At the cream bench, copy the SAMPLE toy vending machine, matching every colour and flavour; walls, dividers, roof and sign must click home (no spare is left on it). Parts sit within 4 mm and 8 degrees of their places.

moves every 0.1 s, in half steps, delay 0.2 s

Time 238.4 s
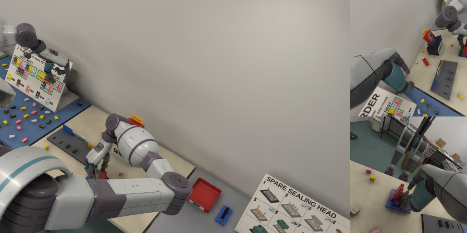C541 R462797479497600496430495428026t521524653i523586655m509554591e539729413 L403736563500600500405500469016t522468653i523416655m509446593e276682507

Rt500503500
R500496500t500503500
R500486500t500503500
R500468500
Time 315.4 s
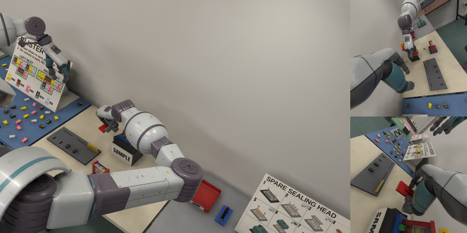C541 R466774531508596528415492552017t525532633i526583635m509555578e549707411 L404734563500600500404500529017t522468653i523416655m509445593e286683514

R498486415498426504500
R499510406498422504500
R497534403497418507500
R496548406496416505500e489532502
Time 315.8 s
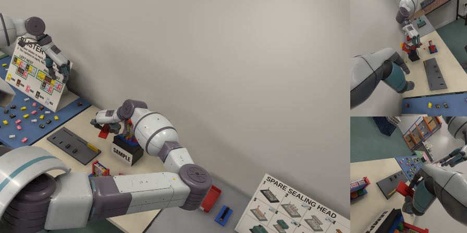C541 R465768514492595530401490504017t525532633i526583635m509555578e551710403 L403735563500600500404500529017t522468653i523416655m509445593e286683514

R495556407496416505500e486524515
R495554411495420503500e483520521
R497552420495430503500e481520525
R495548436494442502500e484516526
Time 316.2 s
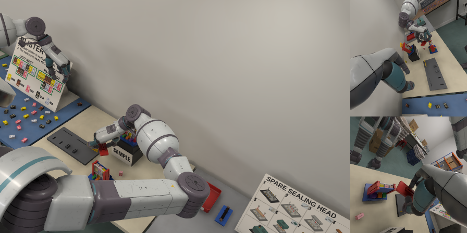C541 R464778493473594520416487448017t525532633i526583635m509555578e549716404 L403734563500600500404500529017t522468653i523416655m509445593e286683514

R497540456496460501500
R499528477497478499500
R499516491
hold
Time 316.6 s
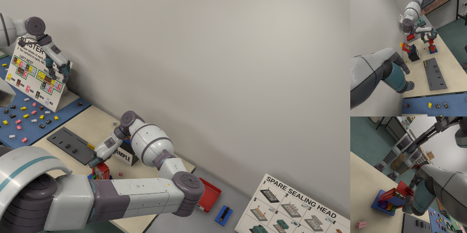C541 R463786481466594507440485421017t525532633i526583635m509555578e547719407 L403735563500600500404500529017t522468653i523416655m509445593e286683514

hold
R500500500499498498500
hold
hold
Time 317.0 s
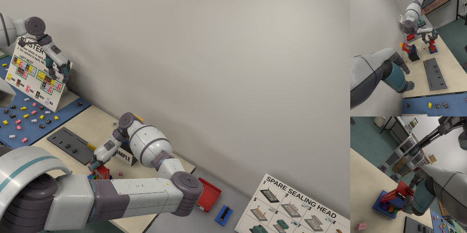C541 R463788480467594506441484420017t525532633i526583635m509555578e546719407 L403734563500600500404500529017t522468653i523416655m509445593e286683514

hold
R501500502499500498500
R501500504497500495500
R502500506494498492500
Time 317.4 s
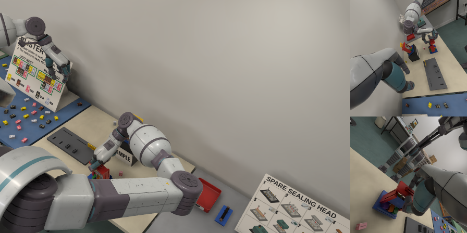C541 R463788480468594505442484420017t525532633i526583635m509555578e546719408 L403735563500600500404500529017t522468653i523416655m509445593e286683514

R501498509493496490500
hold
R499500503498498497500
hold
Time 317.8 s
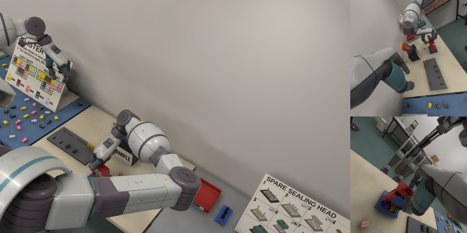C541 R463788482473596501443485420017t525532633i526583635m509555578e545718412 L403735563500600500404500529017t522468653i523416655m509445593e286683514

hold
hold
hold
hold
R502500503498500501500
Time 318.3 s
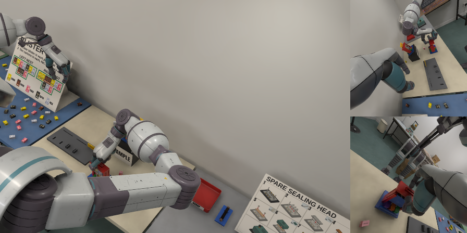C541 R464788482473596501443485419017t525532633i526583635m509555578e544718412 L403735563500600500404500529017t522468653i523416655m509445593e286683514

R502502506
R503504508497500502500
R504504509498498504500
hold
R502500503
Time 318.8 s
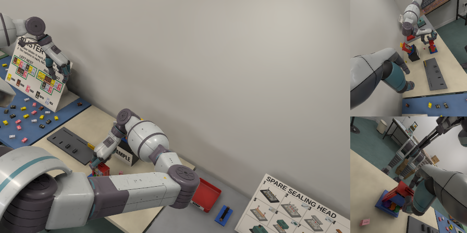C541 R464788483472596499443482420017t525532633i526583635m509555578e543719414 L403734563500600500404500529017t522468653i523416655m509445593e286683514

hold
hold
hold
Rt499508497
hold
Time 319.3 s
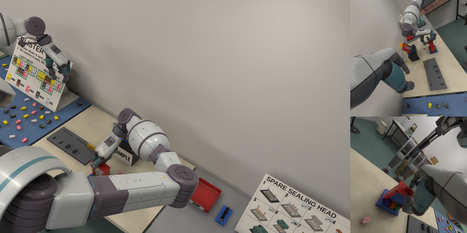C541 R464789483471596499444482419017t525532633i526583635m509555578e543719414 L403734563500600500404500529017t522468653i523416655m509445593e286683514

hold
hold
hold
R501498502502500499500
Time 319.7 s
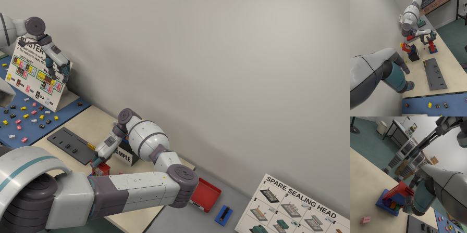C541 R464789483471596499444482419017t523532634i526583635m509555578e543719414 L403735563500600500404500529017t522468653i523416655m509445593e286683514

R502500503503500498500
R504502502503500498500
R503506501
R500508500
R498508501
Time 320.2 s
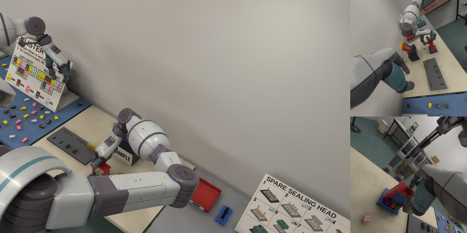C541 R465789484472596501444484419017t523532634i526583635m509555578e543719414 L403735563500600500404500529017t522468653i523416655m509445593e286683514

R497506499502500499500
R496504498
R496504498504500495500
R496504498506500491500e504486502
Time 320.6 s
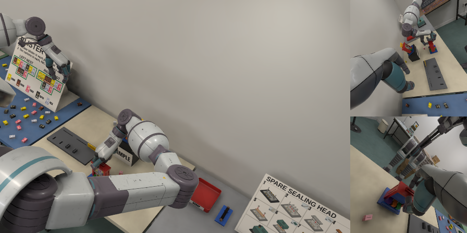C541 R465790484473596501444485419017t523532634i526583635m509555578e543719414 L403735563500600500404500529017t522468653i523416655m509445593e286683514

R497504499507500488500
R497506499507500488500
R499510498504500492500
R499512498504500495500
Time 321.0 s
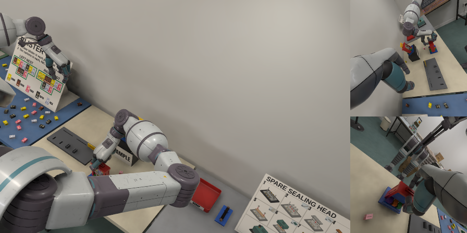C541 R464791484479598505443492418017t523532633i525583635m509555578e544717414 L403734563500600500404500529017t522468653i523416655m509445593e286683514

R500514500502500496500
R500500500500500500500
R500500500498500501500
hold
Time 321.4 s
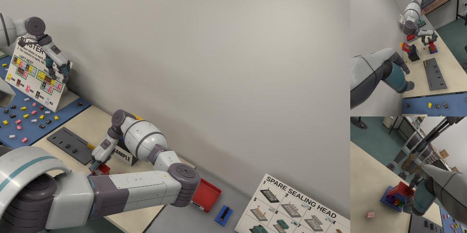C541 R465792484483598508443497418017t523532633i525584635m509555578e544717414 L403734563500600500404500529017t522468653i523416655m509445593e286683514

hold
hold
hold
hold
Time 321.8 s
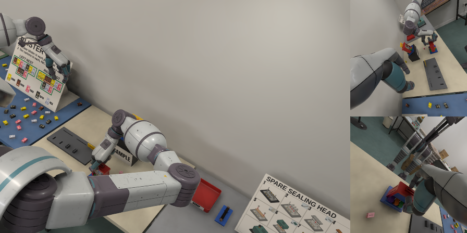C541 R464792484482598507443496418017t523532633i525583635m509555578e544717414 L403734563500600500404500529017t522468653i523416655m509445593e286683514

R497502499
R497506499
R499508498t502507497i502491497
R502508499
hold
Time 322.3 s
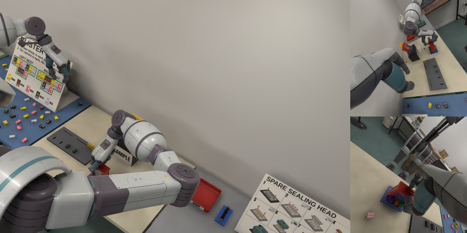C541 R464792484482598507443496418017t523532633i526583635m509555578e544717414 L403734563500600500404500529017t522468653i523416655m509445593e286683514

hold
hold
R500500500
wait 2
L500500500
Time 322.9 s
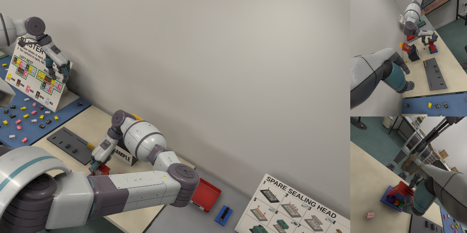C541 R464793484482598507443495418017t524532633i526583635m509555578e544717414 L403735563500600500404500529017t522468653i523416655m509445593e286683514

R500500500
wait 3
Rt500506497i500493498 Lt500498500i500501500
R500502500t500502499i500498499 Li500502500
R502504499t500499500i500501500 Lt500492498i501507498m500500498
R502506499 Lt499499500i500502500m499500500
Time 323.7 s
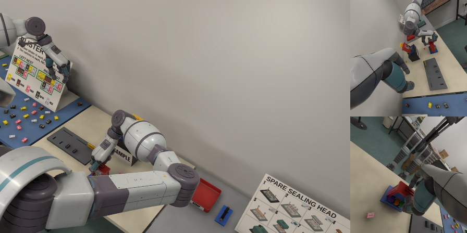C541 R464792484482598507443496418017t524532633i526583635m509555578e544717414 L403735563500600500404500529015t522467653i523417655m509445593e286683514

Rt500498500i500501500 Lt500495499i500504499m500500499
Ri500501500 Lt500502501i500497501m500500501
R500502500t500496500i500503500 Li500499500
Rt500492501i499507500m500499504 Li500498501
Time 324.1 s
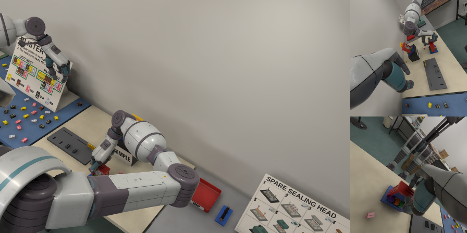C541 R464793484482598507443496418020t524530633i526585635m509555578e544718414 L403735563500600500404500529009t522462653i523421654m509445592e286683514

Rt500491503i498509502m500499507
Rt500496502i499506502m500501509 Lt500501500
Ri499502501m500500508
Rm500500507
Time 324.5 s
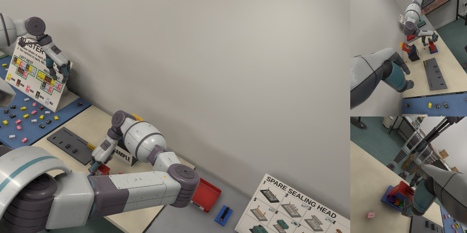C541 R464793484482598507443496418032t524522635i525593636m509554583e544718414 L404735563500600500404500529012t521464653i523419655m509445592e286683514

hold
R500498500m500500503
L502502499500502500500
L507510493500508500500
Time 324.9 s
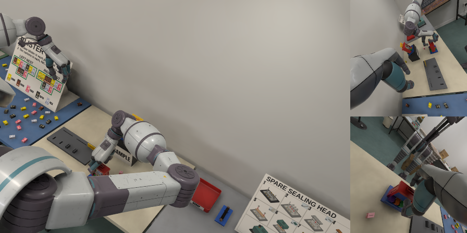C541 R464793484482598507443496418031t524522635i524594637m509554592e544718414 L403735563500600500404500529012t521465653i523419655m509445592e286683514

R500498500 L517524486499516498500
R502490499 L532546476499532498500
R504480499499504498500 L547564466497546499500
R521462498499514498500 L561580454496558498500
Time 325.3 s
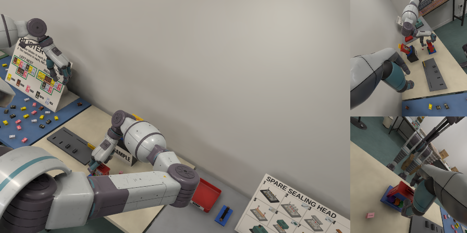C541 R464792484482598507443496418031t524522635i524594637m509554593e544717414 L406738561501600500407501537013t521465653i523419655m509445592e290685517

R538446496499524498500 L567588450496564498500e592542544
R563432489498538497500 L571592447496568498500e604544543
R584428484498552497500e550452413 L571590447494568499500e613548539
R597428483498562497500e550448396 L569592446496568501500e621550532
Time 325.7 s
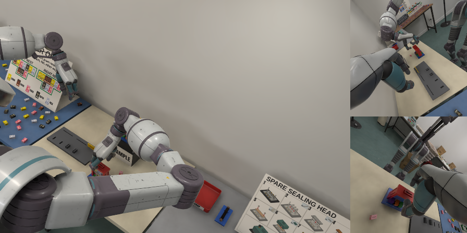C541 R470783483485599509433496426031t524522635i524594637m509554593e550712406 L418755552502600497431504572013t521465653i523419655m509445592e308694525

R603428481495566496500e545450392 L569590446496566501500e626548526
R603428481493566497500e538454392 L568592447496566501500e632548519
R604430483494566499500e530454395 L567594450497566502500e638550511
R604428485496566498500 L566590451497566502500e638546501
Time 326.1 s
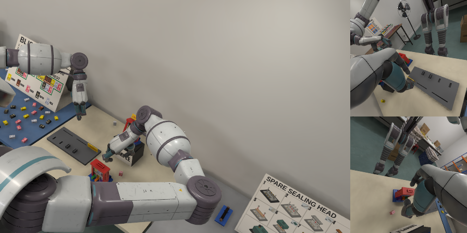C541 R490768480494599510407498463031t524522635i524594637m509554593e560701384 L433775540500600492474508596013t521465653i523419655m509445592e334705531

R605428484494566499500 L564584452498562504500e633540492
R604428483494566499500 L551574461499548503500e609534489
R604430483493566500500 L537560473501534502500
R602426484494566502500 L520536487501520502500
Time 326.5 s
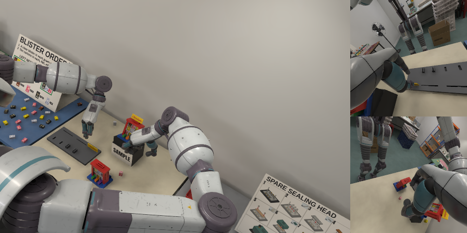C541 R513753476500600507401499511031t524522635i524594637m509554593e564691363 L447794530495599489520511597013t521465653i523419655m509445592e360714530

R599430486494564502500 L507520496501510502500
R593440488496558501500 L500510500
R581454488496550501500
R558474490498536501500
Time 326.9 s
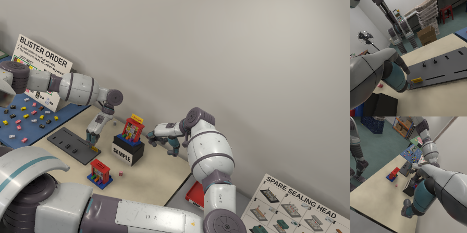C541 R535738473501600502417500556031t524522635i524594637m509554593e564685348 L450801527493599490532512594013t521465653i523419655m509445592e367717529

R535490495500522500500e498486479
R516500499500510500500
R503502501
hold
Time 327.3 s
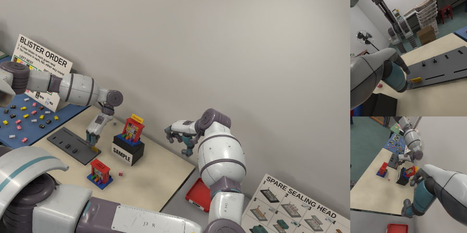C541 R546733471500600500433500574031t524522635i524594637m509554593e563682343 L450801527493599490532511594013t521465653i523419655m509445592e367717529

R500502500499500498500
hold
hold
L500504500t500497500i500502500
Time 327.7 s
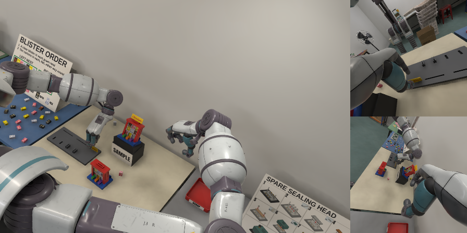C541 R546733471501600500433501574031t524522635i524594637m509554593e563682343 L450801527493599491532511594013t521465653i523419655m509445592e367717529

L498508501499500498500t500494500i500505500
L498516501i500505500
L499522503t500495500i501506500
L500524500t500495500i501506500
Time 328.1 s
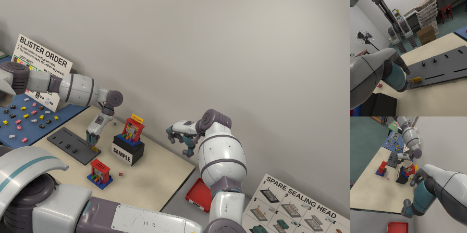C541 R546734471501600500433501574031t524522635i524594637m509554593e563682343 L450802527494599490532511594007t521461653i523422655m509445592e367718528

L500520500t500495500i501506500
L500512500t500495500i501506500
Lt500495500i501506500
Lt500495500i501506500
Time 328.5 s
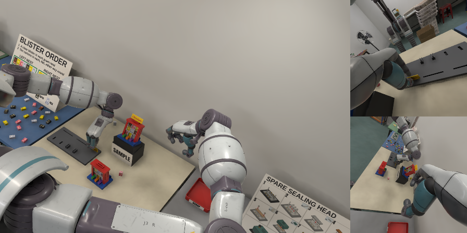C541 R546734471501600500433501574031t524522635i524594637m509554593e563682343 L450807527494599490532512594000t522455653i524429655m509445592e368720528

Li500504500
Lt501494497i501507497m500500499
Lt501487495i502514494m500501496
Lt502481493i503516493
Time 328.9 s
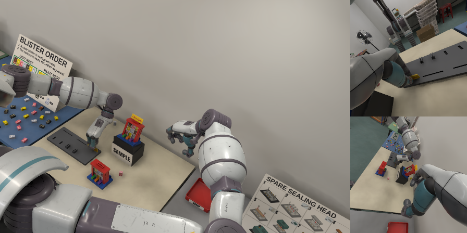C541 R546733471501600500433501574031t524522635i524594637m509554593e563682343 L450807527494599490532511594000t521452654i525433656m509445592e368720528

Lt502480493i502513494m500500496
Li502512494m500500496
L500496500t502481493m500500496
L502488496t503480493m500500496
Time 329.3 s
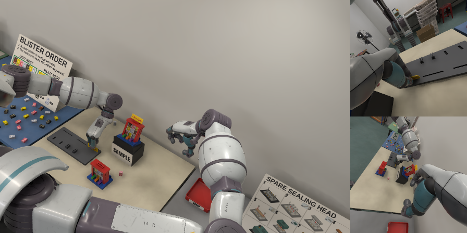C541 R546734471501600500433501574031t524522635i524594637m509554593e563682343 L450807527494599490532512594000t521454654i525437655m509446588e368720528

L506468484t503483494i503516493m500500496e495482506
L512450468e492476510
L522428447499502498500t503485494m500500496e495472511
L527420429e501474509
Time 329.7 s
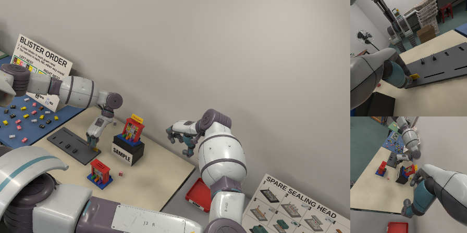C541 R546734472501600500433501574031t524522635i524594637m509554593e563682343 L451802525494599490532511594000t521450652i525433655m509446583e366717529

L533414417500504500500
L535424409m500498499
L540442398498504501500
L541456397498504501500e541494496
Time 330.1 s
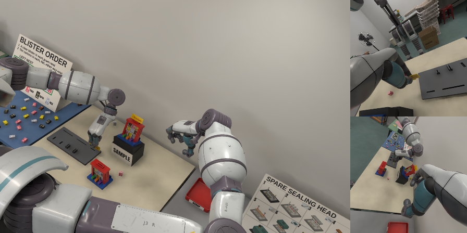C541 R546733471501600500433501574031t524522635i524594637m509554593e563682343 L457786510494599491534510593000t521450652i525433655m509446579e368712530

L538476407e543500495
L532492423497502499500e538506491
L520504448497502499500
L511506473
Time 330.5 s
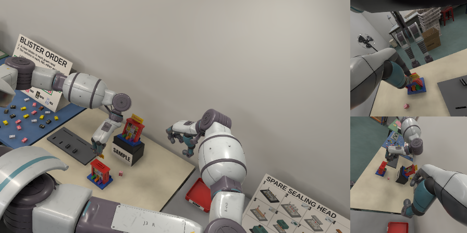C541 R546734471501600500433501574031t524522635i524594637m509554593e563682343 L465778490493599492536510593000t521450652i525433655m509444579e376712529

L502508492
L499506498
L501502502
hold
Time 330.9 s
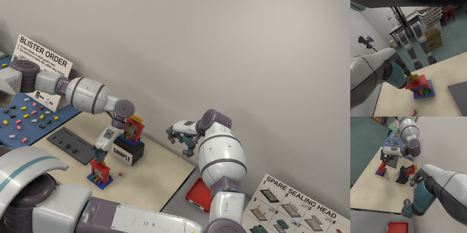C541 R546734471501600499433501574031t524522635i524594637m509554593e563682343 L467779484493599491537511592000t521450652i525433655m509444579e378713528

hold
hold
hold
hold
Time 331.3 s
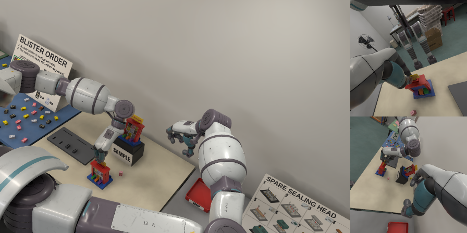C541 R546734471501600500433501574031t524522635i524594637m509554593e563682343 L468779484493599491537511592000t521450652i525433655m509444579e378713528

L497502499499498498500
L497504499496498498500
L497504499
L498504501497498499500
R500500500
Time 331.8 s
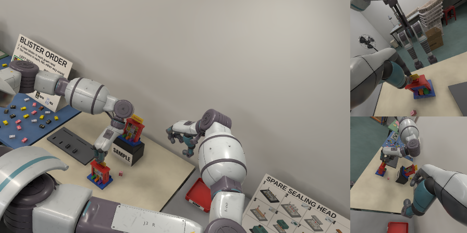C541 R546734471501600500433501574031t524522635i524594637m509554593e563682343 L467780484495599489536512592000t521450652i525433655m509444579e377714528

L500502500
hold
hold
hold
hold
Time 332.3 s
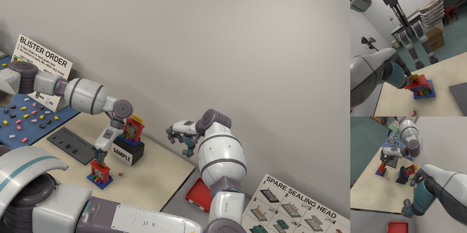C541 R546734471501600500433501574031t524522635i524594637m509554593e563682343 L467780484495599488536513593000t521450652i525433655m509444579e377714528

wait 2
L501502502
L501504502
L500504500
L500506500
L500506500
L500506500
